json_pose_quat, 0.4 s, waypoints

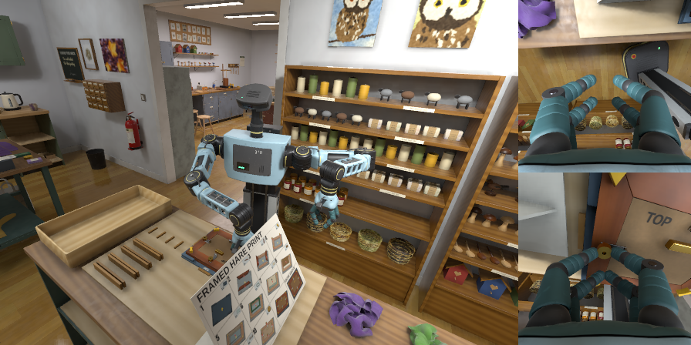R 435 85 64, -20 0 -98, -2 -100 0, 14, tips 18 -15 130, 19 15 131, -19 6 128, -19 -7 127. L 320 372 212, 0 0 -100, -32 -95 0, 21, tips 18 19 131, 19 -19 131, -19 -19 131, -19 19 131. Base. Camera 1159 336 787, -87 -25 -42, -29 96 4
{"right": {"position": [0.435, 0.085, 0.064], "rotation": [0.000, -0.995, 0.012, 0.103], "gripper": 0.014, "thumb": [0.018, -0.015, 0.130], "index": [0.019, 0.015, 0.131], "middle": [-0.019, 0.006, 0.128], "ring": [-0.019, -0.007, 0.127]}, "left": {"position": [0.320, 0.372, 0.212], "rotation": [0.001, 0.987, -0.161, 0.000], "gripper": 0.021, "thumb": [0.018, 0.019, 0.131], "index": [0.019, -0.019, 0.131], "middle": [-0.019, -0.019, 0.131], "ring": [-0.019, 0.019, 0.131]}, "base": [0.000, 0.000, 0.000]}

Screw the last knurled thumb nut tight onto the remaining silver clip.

{"right": {"position": [0.445, 0.101, 0.063], "rotation": [0.055, -0.837, 0.537, 0.088], "gripper": 0.000, "thumb": [0.018, -0.008, 0.128], "index": [0.019, 0.002, 0.125], "middle": [-0.019, 0.002, 0.126], "ring": [-0.019, -0.003, 0.126]}, "left": {"position": [0.320, 0.372, 0.211], "rotation": [0.001, 0.987, -0.161, -0.002]}, "base": [-0.001, 0.000, -0.001]}
